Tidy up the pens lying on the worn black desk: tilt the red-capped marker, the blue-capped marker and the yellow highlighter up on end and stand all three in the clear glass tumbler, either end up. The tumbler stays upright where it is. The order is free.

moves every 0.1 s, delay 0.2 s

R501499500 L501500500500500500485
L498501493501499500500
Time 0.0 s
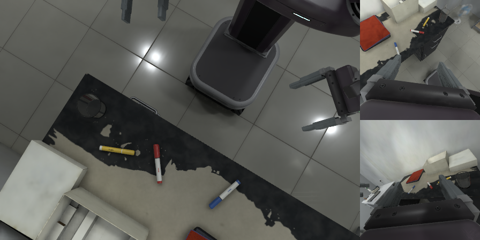C584 R477674329492507401408537510094e479601388 L570664271436573477480513597094e608556303

L494503483501497500486
R500500500 L489509470502493499500
L486516461504488499485
L484523455505485499500
L484527453505485499500
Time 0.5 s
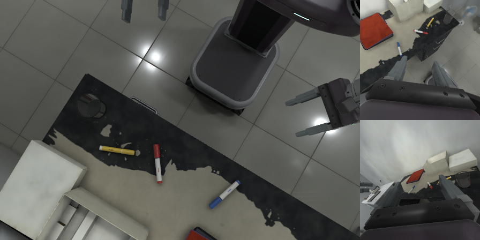C584 R477674329492507401408537510094e479601388 L567667262438574475473510596052e606557298

L484530453504485499500
L484532453503485499500
L484533454503485499500
L484532454503485499500
L485530457503486499500
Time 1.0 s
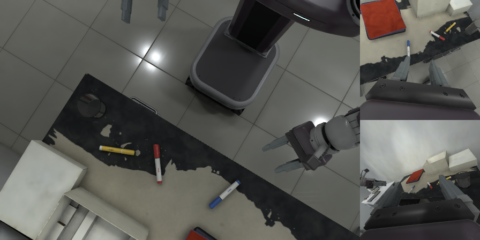C584 R477674329492507401408537510094e479601388 L557682238446577466450503586050e596571281

L487526462502488499500
L490520469501492499500
L493513477
L496507486
hold
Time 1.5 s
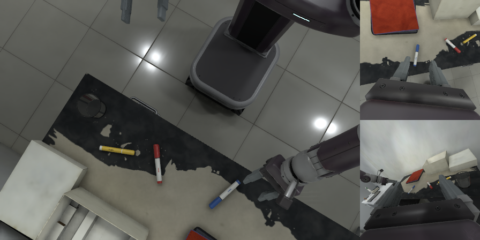C584 R477674329492507401408537510094e479601388 L550697218455580461434499575050e587587269

hold
hold
hold
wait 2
L501498501
hold
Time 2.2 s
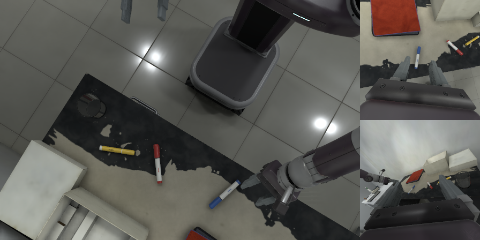C584 R477674329492507401408537510094e479601388 L549698216455580461434500575050e586590267

hold
hold
L501500500
R501503500e500504500 L501503500e499504499
R501509501e500510500 L501509501e500510499
R501516501e500517500 L501516501e499516499
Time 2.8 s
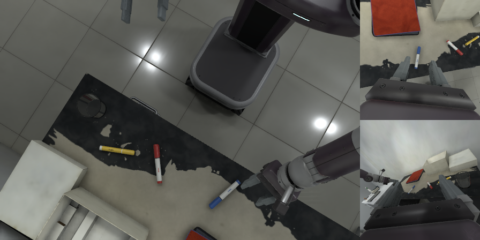C584 R477674329492507401408537510094e479601388 L549698216455580461434500575050e586589268

R501522501e499523500 L501522501e499522498
R501523500e499524500 L501523501e499523499
R501522500e499523500 L501522501e500523500
R501522501e500523500 L501521500e500523501
R501522501e500522500 L501521501e500523500
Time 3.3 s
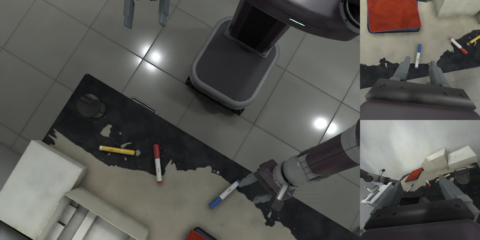C584 R477683329492507401408537510094e478611388 L549707216455580461434500575050e586598267

R501520501e500521500 L501521501e500522500
R501520501e500521500 L501520501e500521500
R501520501e500521500 L501520500e500521500
R501519501e500520500 L501519500e500520500
R501518501e501519500 L501518501e500519500
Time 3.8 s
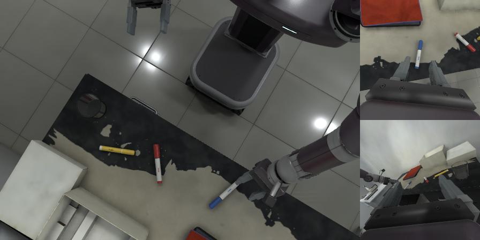C584 R477695329492507401408537510094e478622388 L549719216455580461434500575050e586610267

R501518500e500519499 L501518501e500519500
R501518500e500519499 L501518501e499519500
R501517500e500518500 L500518500e499519500
R501515501e501515500 L500515500e500516501
R501509501e502511499 L501509501e501511503
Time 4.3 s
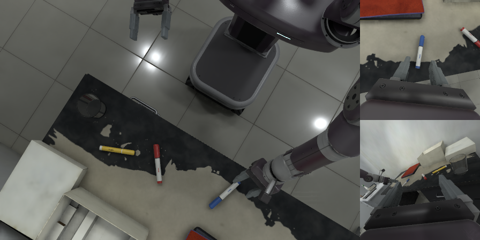C584 R477705329492507401408537510094e478633388 L550729216455580461434500575050e586620267

R501503501 Le501504502
Re500501500 Le500501501
hold
hold
hold
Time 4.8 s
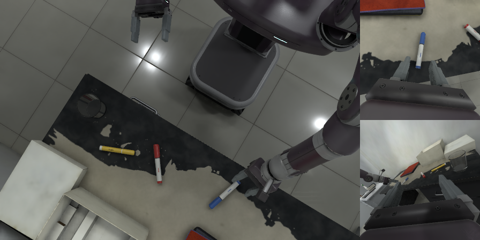C584 R477709329492507401408537510094e479637388 L550733216455580460434500575050e586625268

L495512496
L490524493499499500500
L491529493
L494525495
L497518498
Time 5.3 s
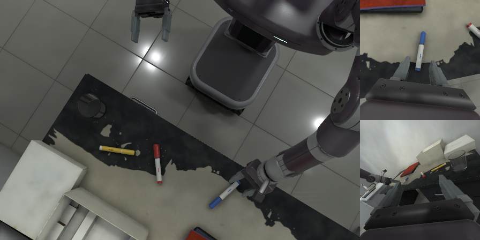C584 R477710329492507401408537510094e479637388 L547738214455580460434500575050e584630266

L500510500500500501460
L501504500500500500460
L501501500500500500464
hold
hold
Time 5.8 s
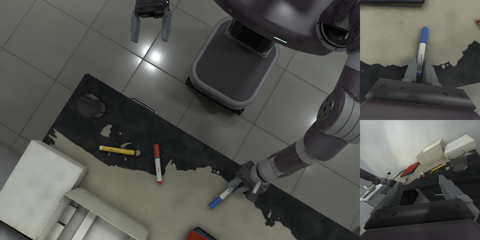C584 R477710329492507401408537510094e479637388 L546747213455580460433500575021e583638264

hold
L500491501
L498481502
L492468505498502500500
L485461509497506498500
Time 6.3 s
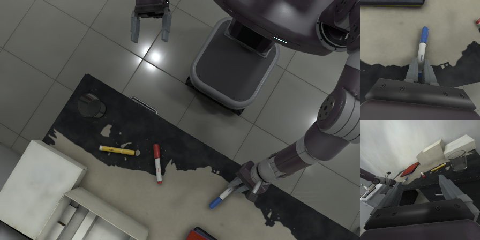C584 R477710329492507401408537510094e479637388 L545745213455580460433500575016e583637264

L477458513492516495500
L470460516487526493500
L465465519484532491500
L463469520483534491500
L460472521481534491500
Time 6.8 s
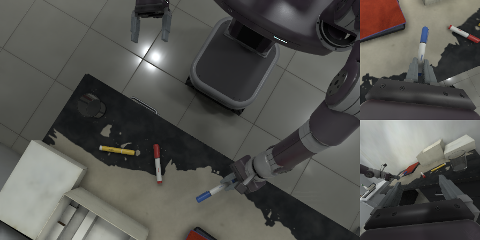C584 R477710329492507401408537510094e479637388 L536727218452578461451513586016e580622272

L457473523481534492500
L455474525480534492500
L453476526480533493500
L451478527479532493500
L450479528479532493500
